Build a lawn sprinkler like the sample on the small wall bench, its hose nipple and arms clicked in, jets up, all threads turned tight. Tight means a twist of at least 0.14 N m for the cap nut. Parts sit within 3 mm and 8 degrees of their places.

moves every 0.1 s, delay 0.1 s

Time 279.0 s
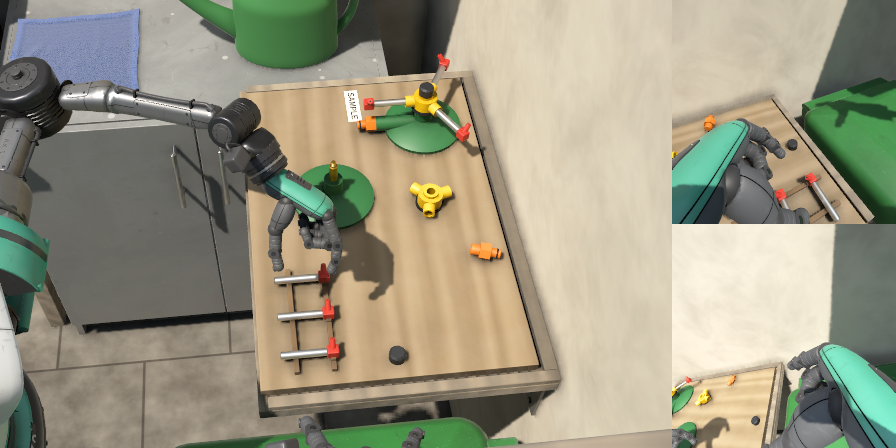C552 R510713346499552586599510495072t515488623i515606624m506544574r490540566l479539560e454752261 L493756427496582443400500507040t515491624i515415625m506456574r490460566l479461560e391730484

R497482499500500499500e490469485 L499482500e499487500
R497474499e488462486 L498475500e500482499
R498474499e490463491 L498474500e501484499
R500479500e491469494 L500479500e502487499
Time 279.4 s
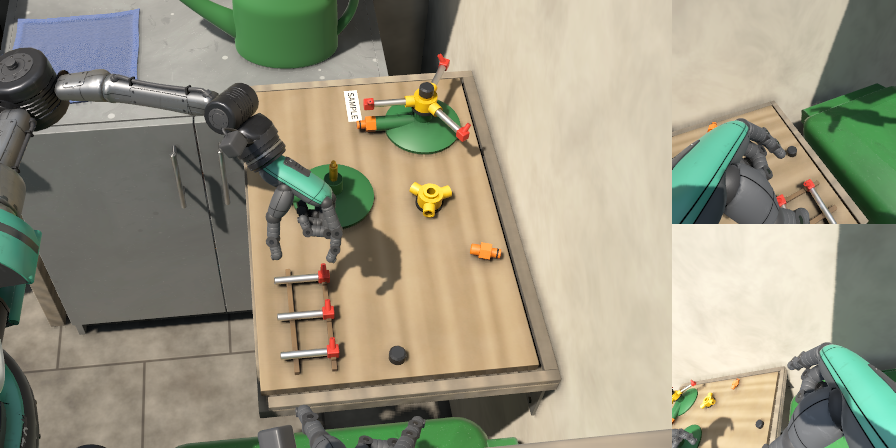C552 R509705346500552586599509495072t515488623i515606624m506544574r490540566l479539560e451741257 L492747427496582443400501507040t515491624i515415625m506456574r490460566l479461560e391726484

R502483500e491472495 L502483500e502488499
R503490500500500501500e490476495 L502489500e501489498
R502497500e493486496 L501497500e501497499
R501501499
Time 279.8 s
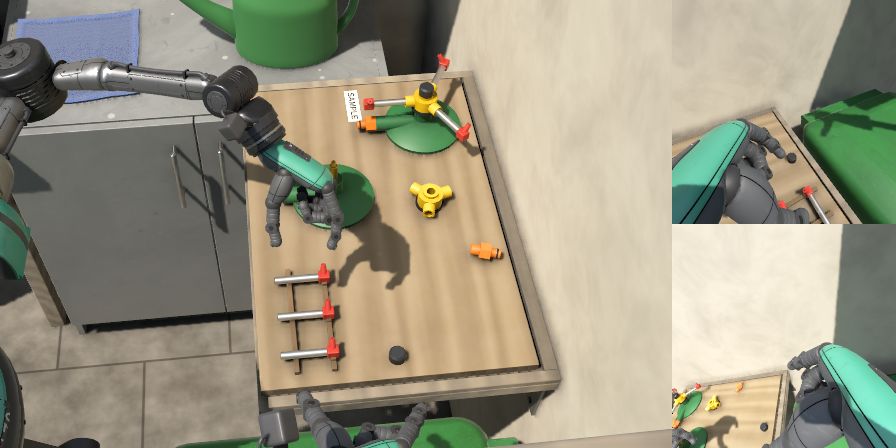C552 R510698346499552586599510495072t515488623i515606624m506544574r490540566l479539560e447729254 L493741427496582443400500507040t515491624i515415625m506456574r490460566l479461560e392720483

hold
hold
hold
hold
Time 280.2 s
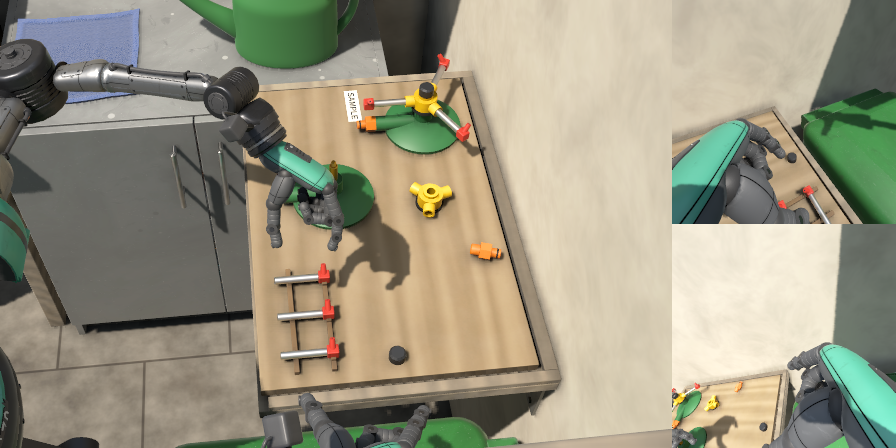C552 R510699346499552586599510495072t515488623i515606624m506544574r490540566l479539560e446728254 L493741427496582443400500507040t515491624i515415625m506456574r490460566l479461560e392721483

B500505500
B500512500
B500520499
B500528499
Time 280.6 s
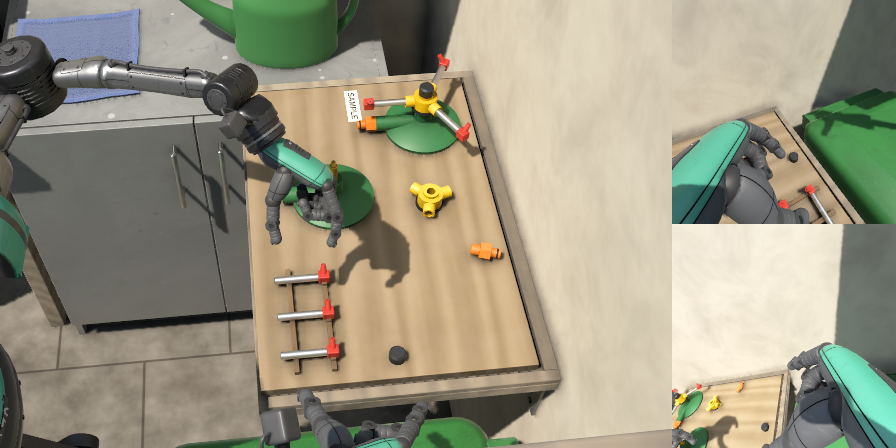C552 R510699348499551586599510495072t515488623i515606624m506544574r490540566l479539560e446728256 L493741429496582443400500507040t515491624i515415625m506456574r490460566l479461560e392721485

B500536500
B500542500
B500547499
B500551499
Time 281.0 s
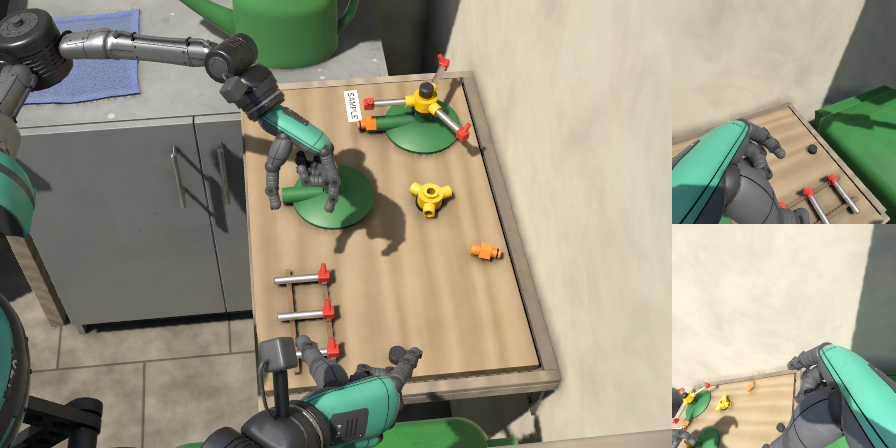C552 R509699365500552586599510495072t515488623i515606624m506544574r490540566l479539560e445728270 L492741446496582443400500507040t515491624i515415625m506456574r490460566l479461560e391721500

B500554499
B501557499
B501558499
B500558499
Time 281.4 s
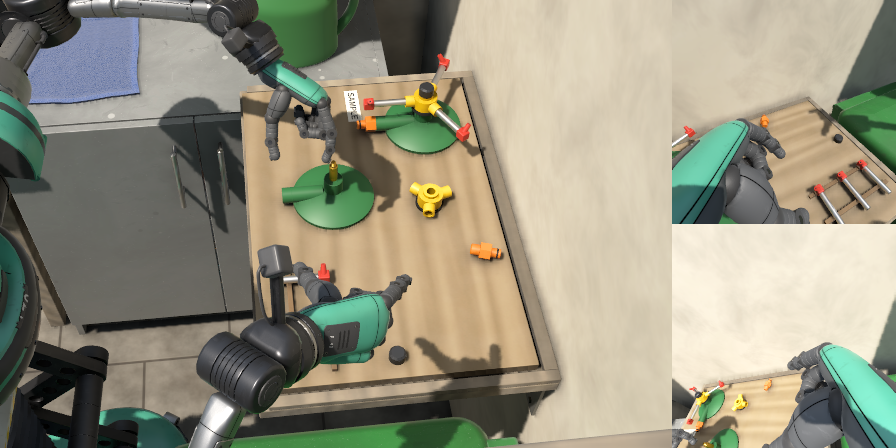C552 R507699389500552586599510494072t515488623i515606624m506544574r490540566l479539560e443728293 L491741470496582443400500508040t515491624i515415625m506456574r490460566l479461560e390721523

B500557499
B500555499
B500551499
R500500499 B500547499
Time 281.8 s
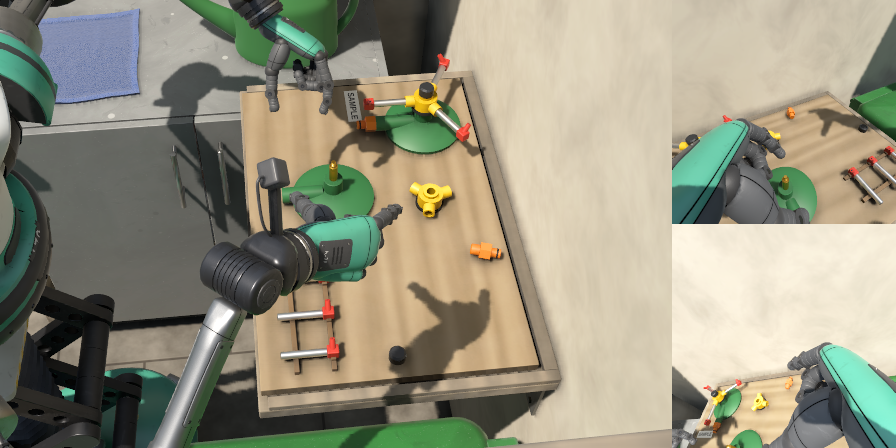C552 R506699413500552586599510494072t515488623i515606624m506544574r490540566l479539560e442728318 L490741494496582443400500508040t515491624i515415625m506456574r490460566l479461560e389721548

B500541499
B500535499
B500528500
B500520500
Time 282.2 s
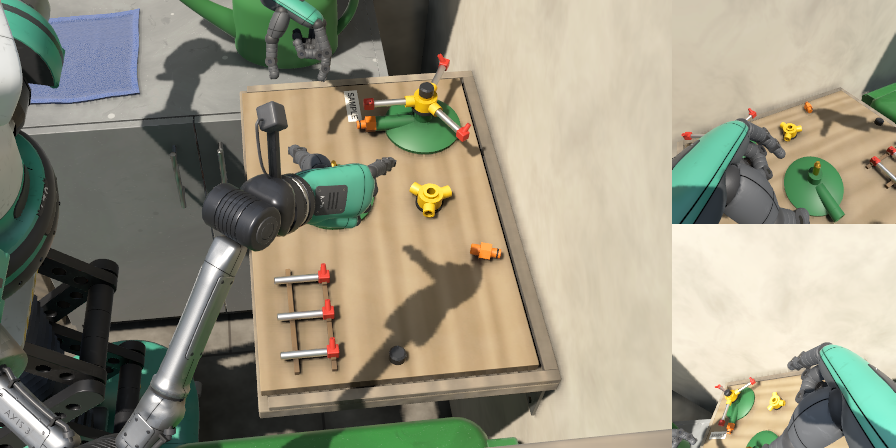C552 R505699430500552585599510494072t515488623i515606624m506544574r490540566l479539560e440728336 L489741511496582442400500508040t515491624i515415625m506456574r490460566l479461560e388721566

B500512500
hold
hold
hold
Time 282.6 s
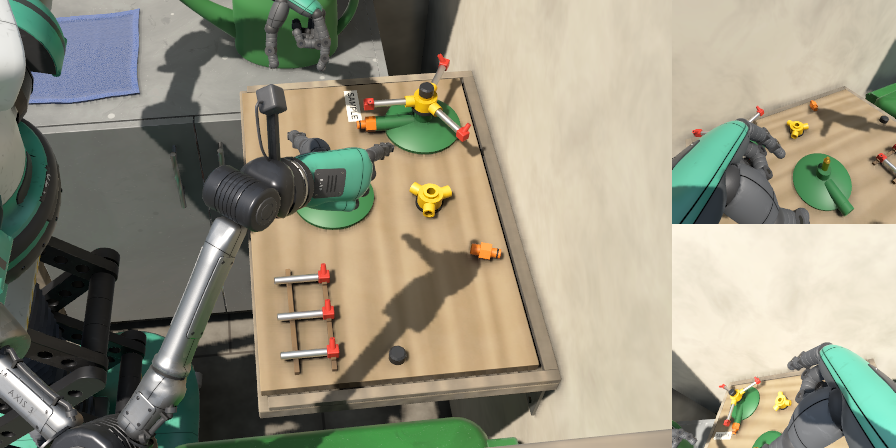C552 R505699434500552586599510494072t515488623i515606624m506544574r490540566l479539560e440728342 L489741515496582442400500508040t515491624i515415625m506456574r490460566l479461560e388721572

hold
hold
hold
R500499501
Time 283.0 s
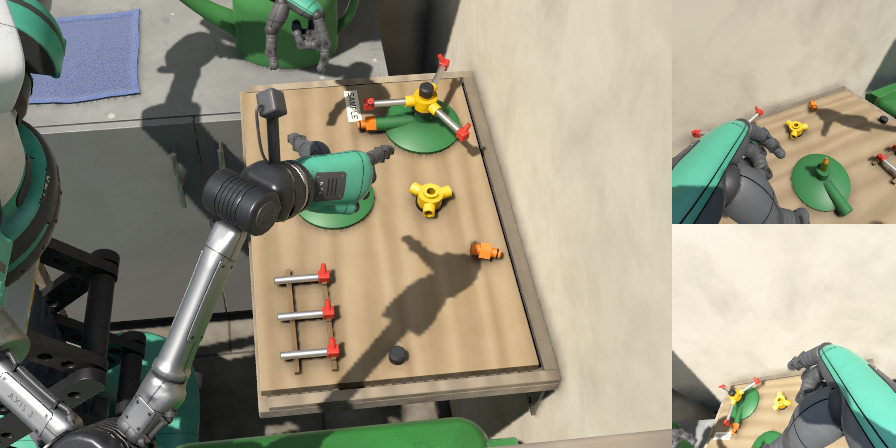C552 R505699434500552586599510494072t515488623i515606624m506544574r490540566l479539560e440728342 L489741515496582443400500508040t515491624i515415625m506456574r490460566l479461560e388721572

R499498503503499501500
R496496509506497503500
R494493516510494504500e502501503
R493488522515492506500e503500503
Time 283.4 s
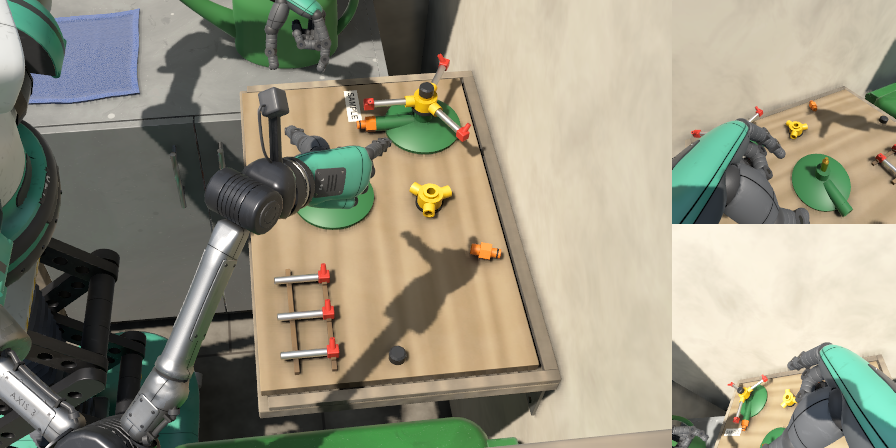C552 R503697437496546589599513498072t515488623i515606624m506544574r490540566l479539560e441728343 L489741515496582443400500508040t515491624i515415625m506456574r490460566l479461560e388721572

R491483525519491508500e504502506
R490479526523491511500e506504509
R490472526527490514500e506504509
R492468525531489517500e507505511
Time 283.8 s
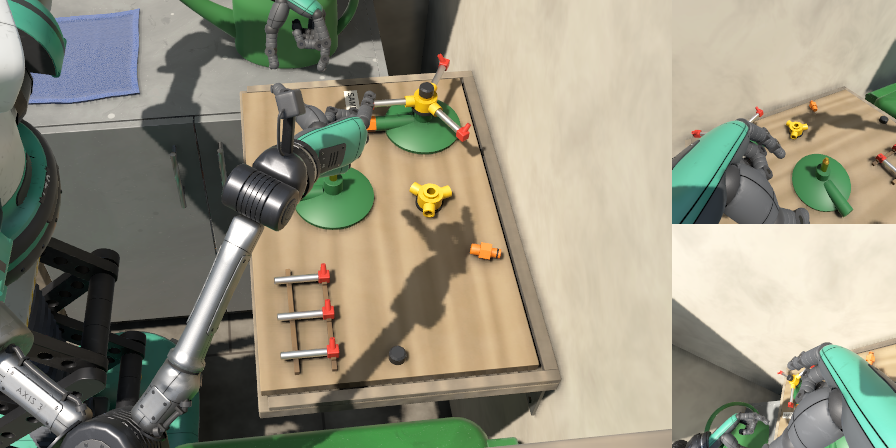C552 R499688448479516596595525517072t515488623i515606624m506544574r490540566l479539560e443729346 L489741515496582443400500508040t515491624i515415625m506456574r490460566l479461560e388720572

R496462520534490520500e507505512
R503460514536491524500e507506513
R512459507538492528500e508506515
R523462500540494533500e508507517
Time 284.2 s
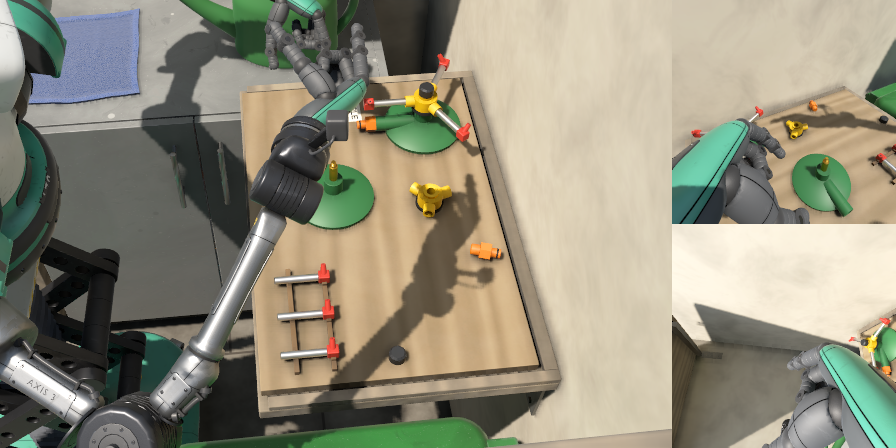C552 R498670455469459586580537547072t515488623i515606624m506544574r490540566l479539560e446731351 L489741515496582443400500508040t515491624i515415625m506456574r490460566l479461560e388721572

R535469493541496537500e508507517
R547482489540497540500e507507518
R557497486538499543500e507507519
R563515486536500547500
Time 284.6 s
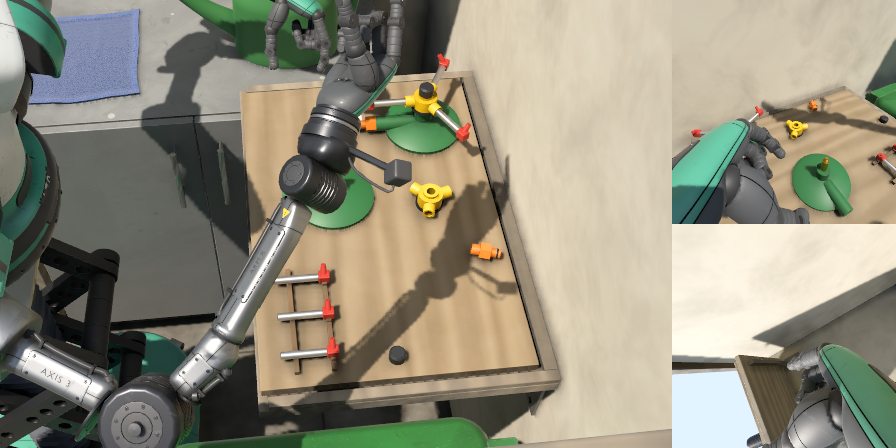C552 R516656451504410544553539575072t515488623i515606624m506544574r490540566l479539560e449733358 L489741515496582443400500508040t515491624i515415625m506456574r490460566l479461560e388721572

R566535489534501550500e506506519
R563552493531502551500e506504520
R556567498527503552500e505503519
R545577503524503552500
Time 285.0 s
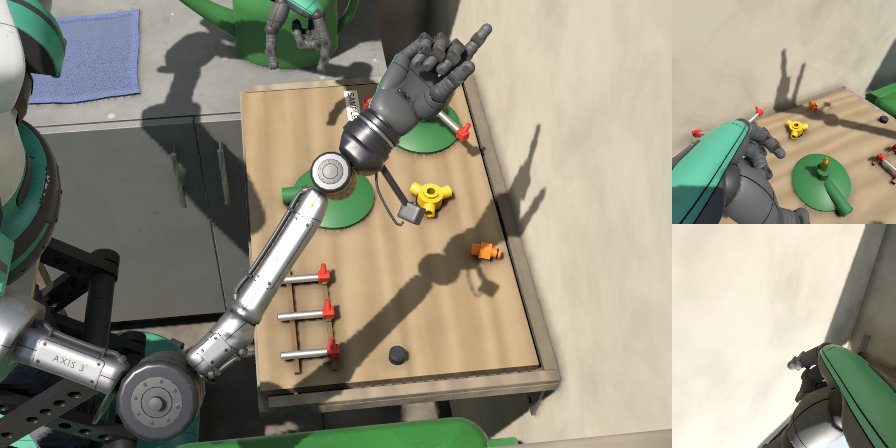C552 R546674445568427501528528592072t515488623i515606624m506544574r490540566l479539560e452736367 L489741515496582443400500508040t515491624i515415625m506456574r490460566l479461560e388721572

R532583508522503551500
R519584512521503549500
R507581514519503546500
R497575515516503543500e503499514
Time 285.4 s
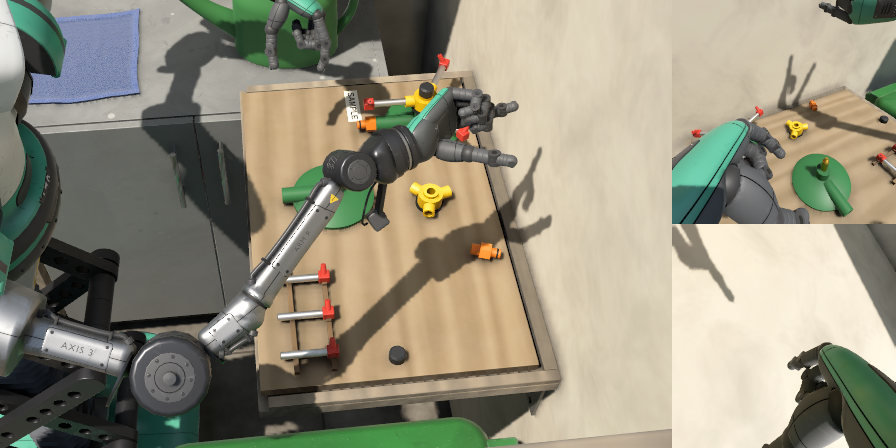C552 R560712448599495485516513598072t515488623i515606624m506544574r490540566l479539560e454737375 L489741515496582443400500508040t515491624i515415625m506456574r490460566l479461560e388721572

R489566514514504540500e503496512
R484555513512504536500e503496511
R481547513510504532500e502497510
R481538512508503527500e502498509
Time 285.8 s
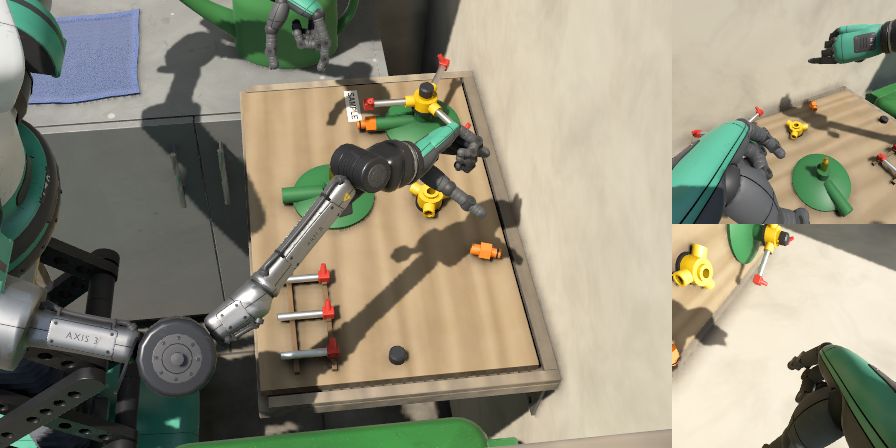C552 R555742455584552484517503599072t515488623i515606624m506544574r490540566l479539560e455736380 L489741515496582443400500508040t515491624i515415625m506456574r490460566l479461560e388721572

R483528510506503522500e501498508
R485521507505502517500e501499506
R488514505503501512500e500499504
R493508503502501507500e501499503
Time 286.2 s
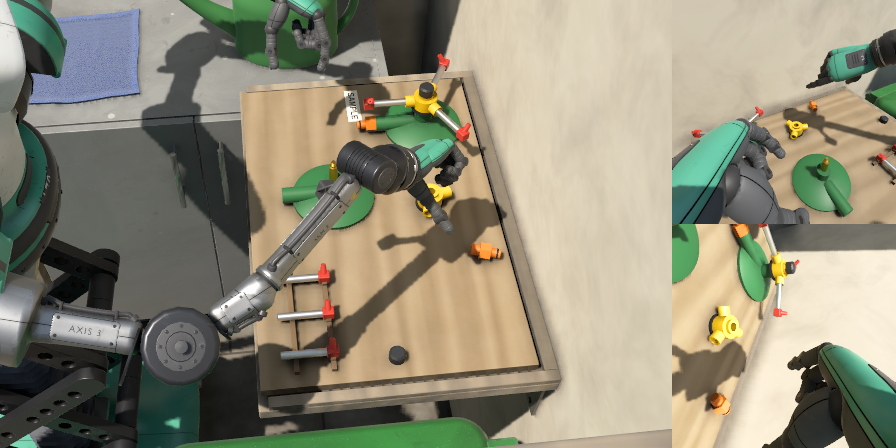C552 R547755459564576487520500598072t515488623i515606624m506544574r490540566l479539560e455736384 L489741515496582443400500508040t515491624i515415625m506456574r490460566l479461560e388721572

hold
hold
R500499499500500500500
hold
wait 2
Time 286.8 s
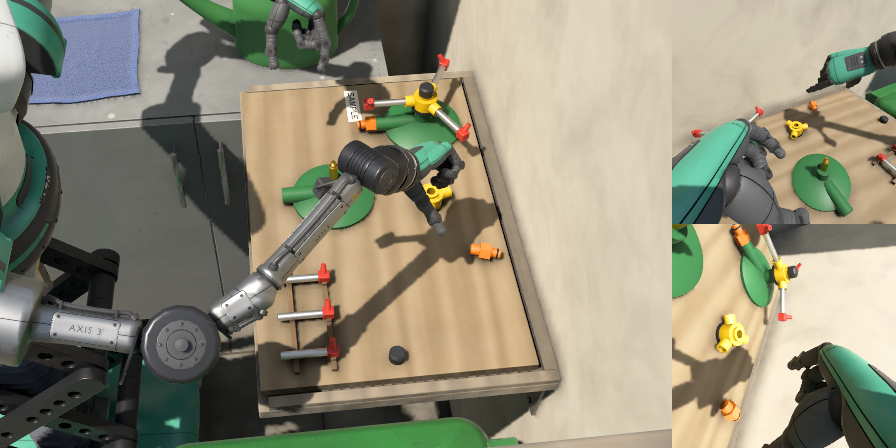C552 R545756459560579488520500598072t515488623i515606624m506544574r490540566l479539560e455735384 L489741515496582443400500508040t515491624i515415625m506456574r490460566l479461560e388721572

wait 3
R501502499t500505501i500496501 L499507501t500495500i500505500
R503506500t500510502i500490502 L499515503t500485499i500514499m500500499r500500499l500500499
R504509500t500512501i500489501 L498523505500500501500t500498500i500502500m500500499r499500500
R505510501t500513500i500487500 L498527505t500491499i500509499r500500499
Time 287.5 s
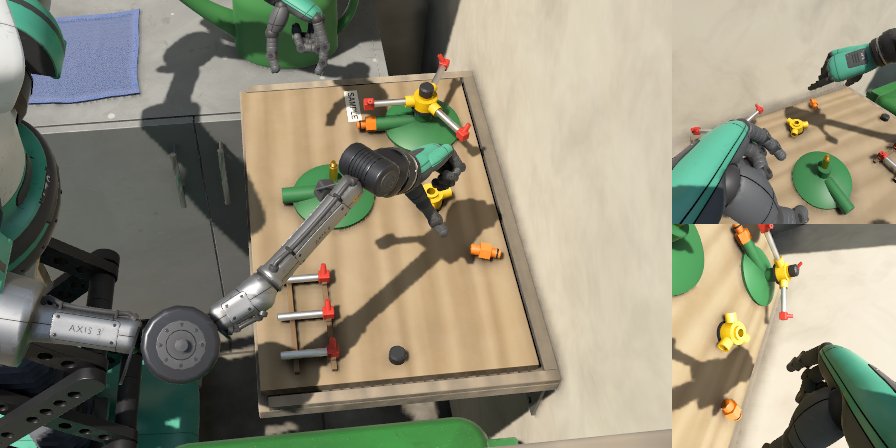C552 R546757459560579488520500598064t515493624i515600625m506544574r490540566l479539560e455736385 L488744516496582443400500508032t515486624i515421625m506456574r490460566l479461560e387720572

R506512501t500510500i500489500 L499526504499500501500t500504500i500496500m500500501r500500501
R507514501t500511500i500488500 L499523503m500500501
R508516499t500512500i500488500 L499519502i500495501l500500501
R509517499t500506500i500499500 L500514501
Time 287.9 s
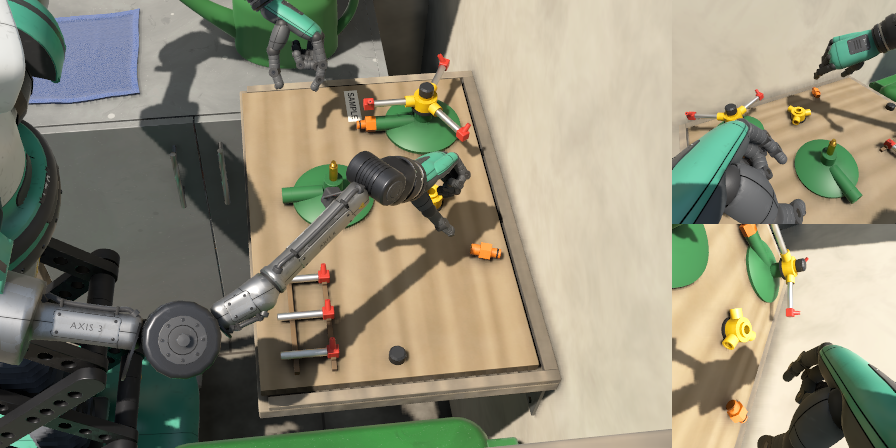C552 R549763459560579488520500598042t515507625i515585626m506544574r490540566l479539560e455737387 L488755517494581442400499508030t515484624i515422625m506456574r490460566l479461559e385720572

R509517500t501513499i501487499m500500499r500500499l500501499 L500507500
R508516500t500499500i500498500m501500500r500500499 Lr500500499
R507515500t499502500i499497500m501500500r499500500
R506513500t499499500m500500501r500500501l501500501 L500500500
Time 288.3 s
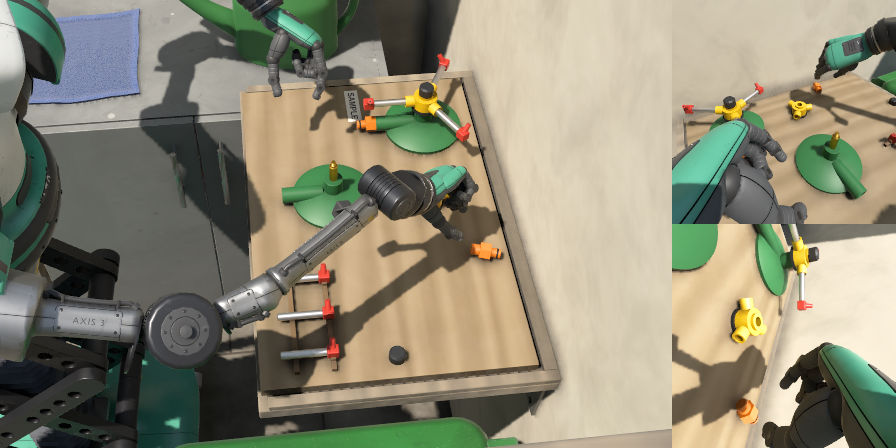C552 R553770459560579488520500598024t516519624i516573625m506544574r490540566l478539559e455738391 L488759518494581442400499508032t515486624i515420626m506456575r490460567l478461560e385720572

R506512500501500499500
R505511500t500501500
R504510499
R503508499
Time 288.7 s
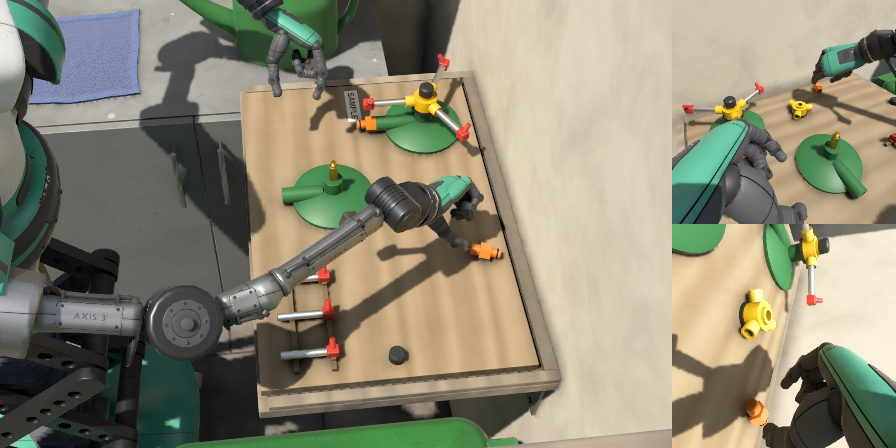C552 R555776459561579488520499598027t515518624i515575625m506543575r490540567l479539560e454739394 L488759518494581442400499508033t515486624i515420626m506456575r490460566l478461560e385720572

R502507500
R502506500
R501503499
hold
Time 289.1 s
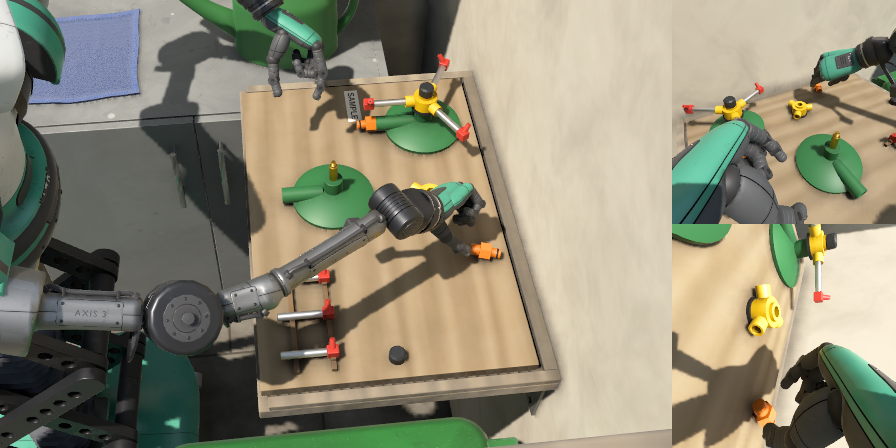C552 R557779459561579488520499598026t515518624i515575625m506543575r490540567l479539560e454739396 L488759518494581442400499508033t515486624i515420626m506456575r490460566l478461560e385720572

hold
hold
hold
R502505500t500503500i500497500
R504511499500500501500t500505500i500494500
